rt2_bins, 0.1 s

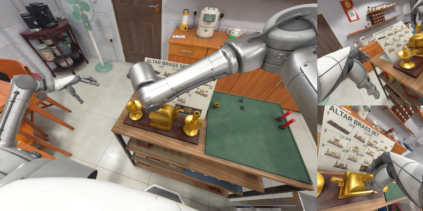R 502 122 209, 0 -1 -100, 88 -48 0, 29, tips 15 28 134, 26 73 135, 7 74 135, -11 45 67. L 466 524 177, 25 -38 -89, -88 30 -38, 104, tips 9 10 133, 25 -112 135, 6 -113 135, -11 -113 131. Base. Camera 127 28 651, 60 19 -78, 30 -95 0

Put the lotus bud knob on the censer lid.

0 128 128 128 128 128 170 181 128 128 128 128 128 128 128 128 128 128 128 129 128 128 128 128 128 128 0 128 128 128 128 128 128 128 128 128 128 128 128 128 128 128
